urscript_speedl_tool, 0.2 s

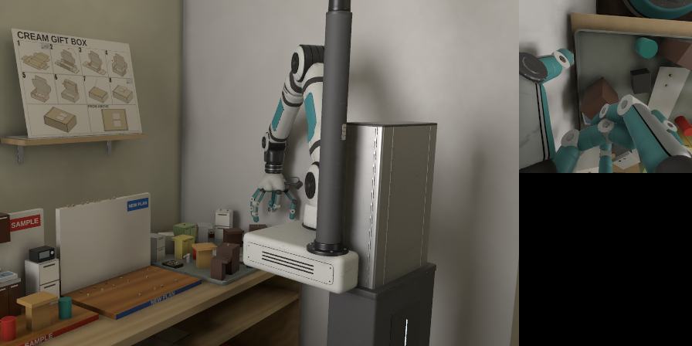R 55 401 1812, 0 100 0, -99 0 -11, 124, tips 0 -70 147, -13 4 121, 41 57 147, -41 57 147, 20 7 93. Base. Camera 534, 0 14 99, 100 -3 0

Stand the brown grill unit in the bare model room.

speedl(in_tool([-0.049, 0.069, -0.036, 0.00, 0.00, 0.00]), a=5)
rq_move(56)
set_thumb([0.000, 0.000, 0.000])
set_index([0.000, 0.000, 0.000])
set_middle([0.000, 0.000, 0.000])
set_ring([0.000, 0.000, 0.000])
set_little([0.000, 0.000, 0.000])
set_base([0.000, 0.000, 0.00])
